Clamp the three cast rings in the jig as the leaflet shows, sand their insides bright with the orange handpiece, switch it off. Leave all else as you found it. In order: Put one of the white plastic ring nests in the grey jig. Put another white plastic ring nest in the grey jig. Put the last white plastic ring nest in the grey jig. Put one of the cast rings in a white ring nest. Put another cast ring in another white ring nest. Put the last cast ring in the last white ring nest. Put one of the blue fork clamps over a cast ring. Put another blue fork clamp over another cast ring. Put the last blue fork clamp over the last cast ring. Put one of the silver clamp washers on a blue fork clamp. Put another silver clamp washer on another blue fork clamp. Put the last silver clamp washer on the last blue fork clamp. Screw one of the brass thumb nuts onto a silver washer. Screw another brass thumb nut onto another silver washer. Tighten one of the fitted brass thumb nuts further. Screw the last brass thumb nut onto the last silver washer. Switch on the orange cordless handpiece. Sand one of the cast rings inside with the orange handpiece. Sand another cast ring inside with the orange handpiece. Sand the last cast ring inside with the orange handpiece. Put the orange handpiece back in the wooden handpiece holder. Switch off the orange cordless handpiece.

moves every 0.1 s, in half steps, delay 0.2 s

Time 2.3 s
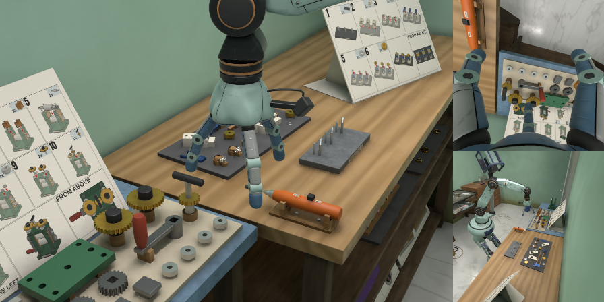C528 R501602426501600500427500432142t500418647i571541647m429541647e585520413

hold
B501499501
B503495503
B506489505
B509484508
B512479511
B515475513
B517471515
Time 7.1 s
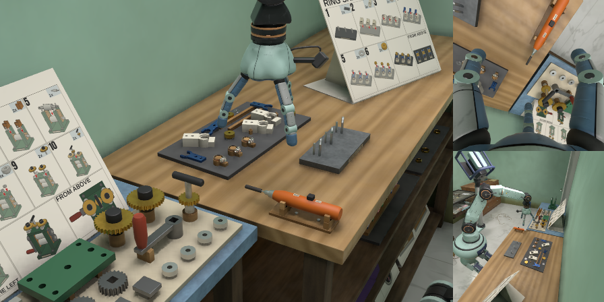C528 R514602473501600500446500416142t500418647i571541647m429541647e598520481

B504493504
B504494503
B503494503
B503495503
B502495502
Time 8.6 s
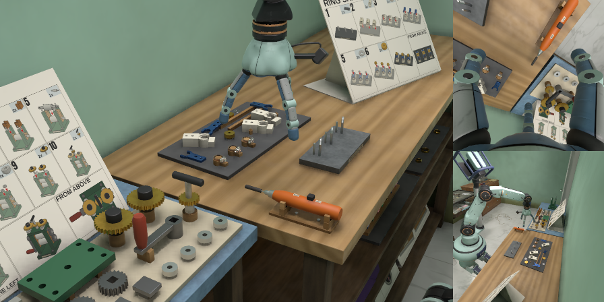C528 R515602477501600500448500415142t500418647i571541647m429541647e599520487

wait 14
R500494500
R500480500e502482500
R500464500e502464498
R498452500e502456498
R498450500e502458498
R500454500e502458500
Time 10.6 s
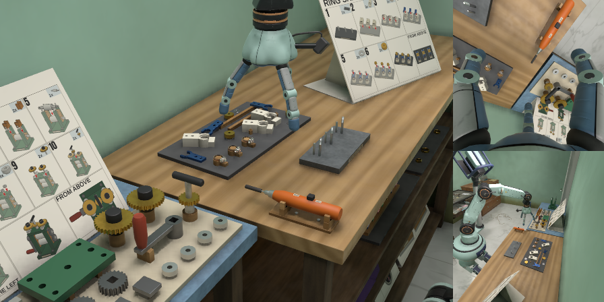C528 R515596477501600500448500415142t500418647i571541647m429541647e599516487

R500464500e500458500
R500482500e498468500
hold
hold
hold
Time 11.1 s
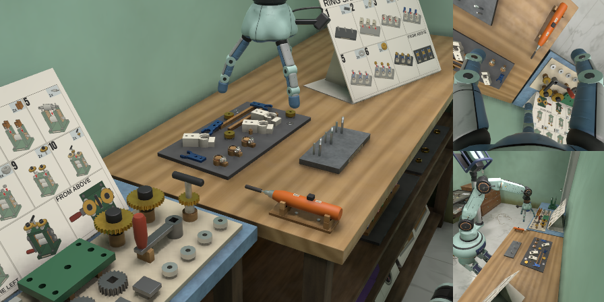C528 R514587477501600500448500415142t500418647i571541647m429541647e599505487

hold
R500500504t500501500i499500500m501500500
R499500514t500512500i490494500m510494500
R499498530500502500500
R496498557500504500500t500510499i491495499m509495499
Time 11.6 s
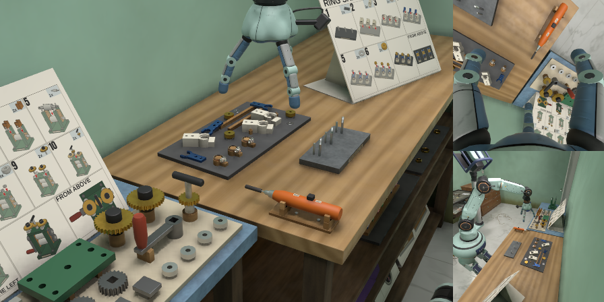C528 R515587478501600500448500415142t500419647i570540647m430540647e599505487

R493500583500506500500t500507499i491495499m509495499
R487500602500506500500t500506500i490494500m510494500
R484500614500506500500t500505500i490494500m510494500
R490500618502506500500t500506500i489494500m511494500
R500504617502508502500t500507500i490494500m510494500
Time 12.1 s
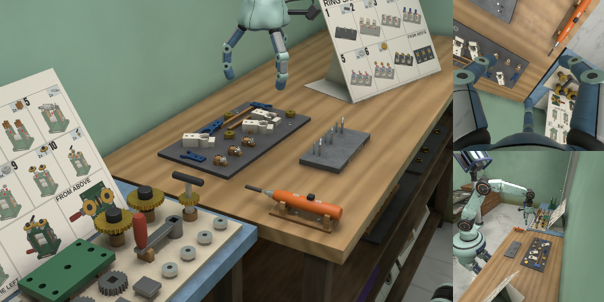C528 R512587498501600499445500417108t500436647i553530647m447530647e598506492

R495522609502506502500t500508500i490494500m510494500
R484544600502506500500t500509500i490494500m510494500
R475568589t500509500i490494500m510494500
R472584577502504500500t500509500i490494500m510494500
R473590571t500512500i491495500m509495500
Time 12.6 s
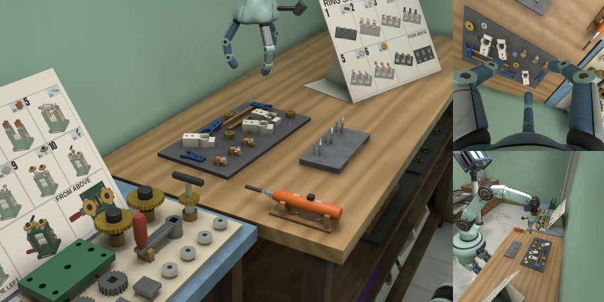C528 R509593528501600499440500420076t500448646i537521647m463521647e592512503

R477594571502504502500t500512500i495498500m505498500
R483586570t500512500i497498500m503498500
R493572567500502502500t500503500i494497499m506497499
R502548554500502502500t500512496i481489492m519489492
R506524538t500505499i495497498m505497498
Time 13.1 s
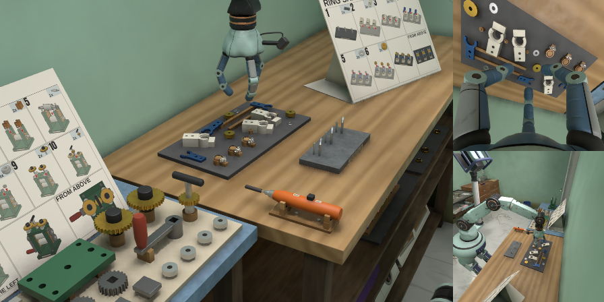C528 R504615546501600500438500422051t500464647i528516647m472516647e581528514

R504508520502502502500t500515496i488493495m512493495
Rt500497502i511506504m489506504
hold
hold
R501504490500516498500t500490501i512507501m489507501
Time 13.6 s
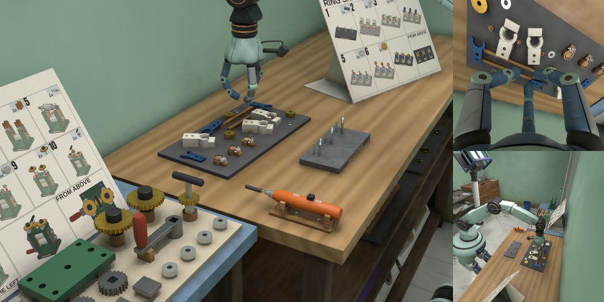C528 R504622555500600500436500423031t500473645i519511644m481511644e580533519

R502510478499536494500t500487500i513508500m487508500
R500518464497560492500t500489500
R499526454495580492500i506503500m494503500
R501530450493588493500
R501530452491586493500
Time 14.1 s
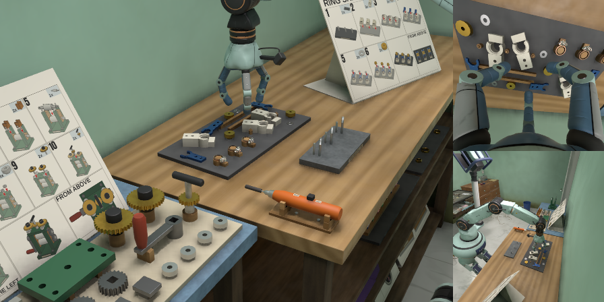C528 R505625549504600498414502449069t500457646i537522646m463522646e578534517

R500526464491570495500
R501520476494548497500
R501510486496524498500
hold
hold
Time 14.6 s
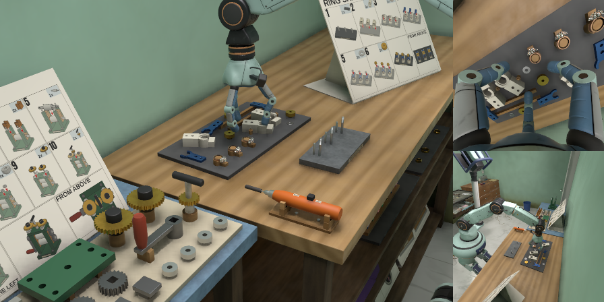C528 R505631539505599490400506506071t500456646i538522646m462522646e577536516

R500500500500500500500
hold
R500502500
R500516504
R501532506
R498530504
R500522502
R504512498
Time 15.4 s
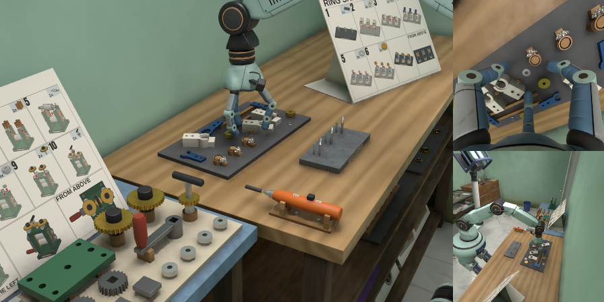C528 R505635539505599489401507510071t500456646i538522646m462522646e576537516

R508504495
R509498493
R509496493
R504488498
R498480500
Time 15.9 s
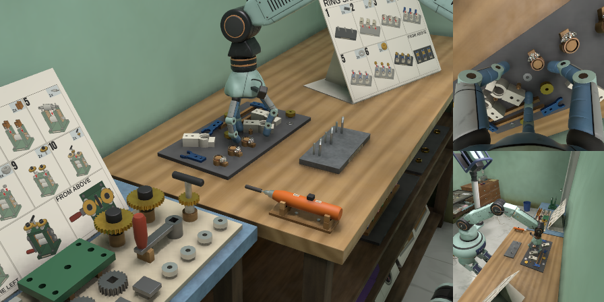C528 R506638538505599489401506510071t500456646i538522646m462522646e576537516

R498484500
hold
hold
hold
R500490502t500512500i490494500m510494500
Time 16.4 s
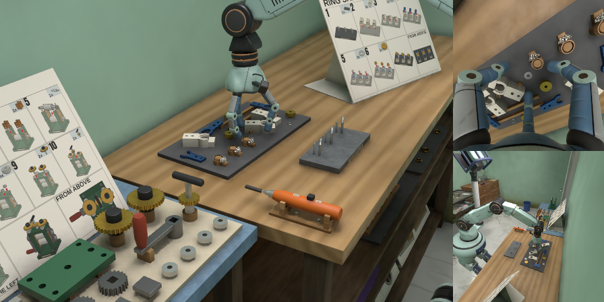C528 R507635538505599489401506510071t500456646i538522646m462522646e577535516

R500480502500496500500
R503482512504470502500t500504500i497498500m503498500
R504490522506440503500t500509498i488494497m512493497
R505496530507422505500t500503500i497499500m503498500
R508500533507414507500t500511497i486492496m514492496
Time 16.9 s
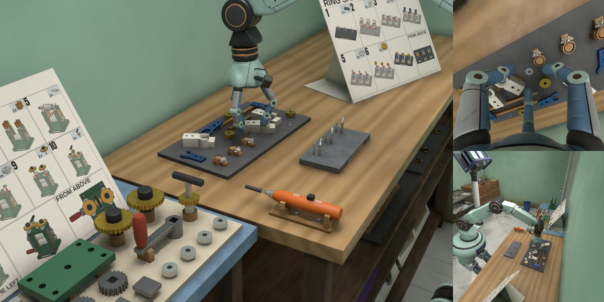C528 R507632540506599492400505494053t500466646i530517646m470517646e577534515

R510504535507412507500t500500501i500500501m501500500
R508506533505414508500t500497501i503502501m496502501
R505508528503432508500
R504506518503452506500
R503504510502474502500
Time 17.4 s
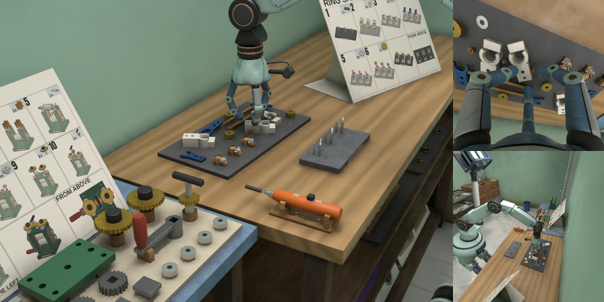C528 R509633549502600499433501425041t500471646i524514646m476514646e579532517

hold
R500500500
hold
R500502500
R500512500500502500500
R500524498
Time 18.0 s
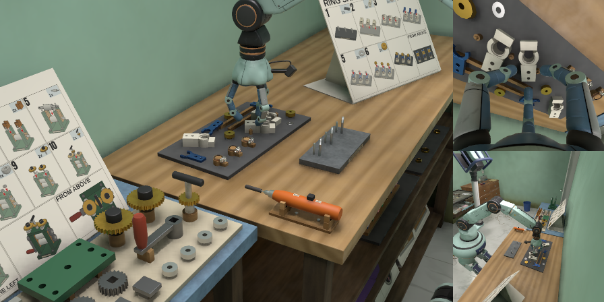C528 R509633551500600500446500416045t500469646i526515646m473515646e580532518

R500526498498502500500
R500522500
hold
R500502500
Rt500504500i497498500m504498500
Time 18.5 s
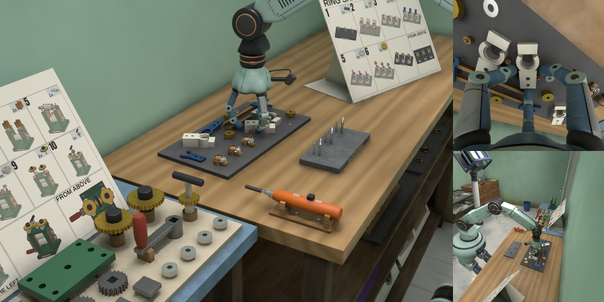C528 R509639550500600499445500416045t500469646i526515646m473515646e579534518

hold
Rt500505500i497498500
Rt500504500i497498500m504498500
Rt500504500i497498500
Rt500499500i497498500m503498500
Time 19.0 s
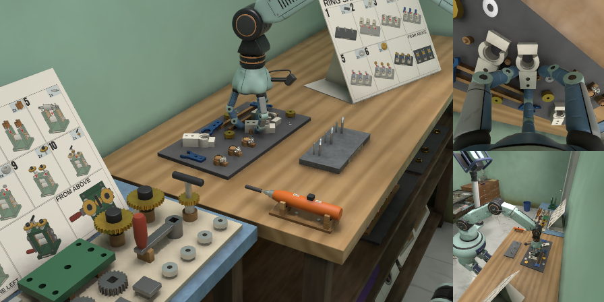C528 R509639550500600500445500416037t500474646i523514646m477513646e579534519

Rt500499500i497498500m499500500
Ri497498500
Ri496498500m499501500
Rt500503499i497498499m504498499
Rt500509497i492495496m511494496
Rt500513495i486492493m516491493
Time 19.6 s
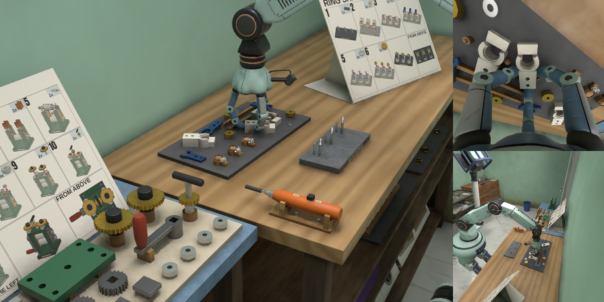C528 R509639550500600500445500416034t500474647i519511647m477513646e579534518

Rt500509497i490494495m510494496
hold
hold
R500480500i491494495
R504462496500502500500
R523458473500510502500
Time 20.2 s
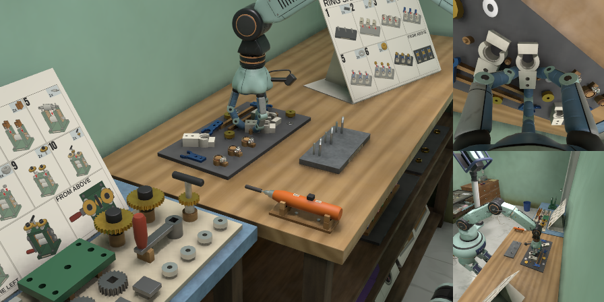C528 R509639550500600500445500416030t500476646i518511646m480511646e579534519

R547464449500518500500
R565468429500524500500t500509496i491493495m510494495
R574474420500528500500t500511496i489492495m512493495
R578478417500530498500t500512495i487491493m513492493
R578482415498530498500m514492493
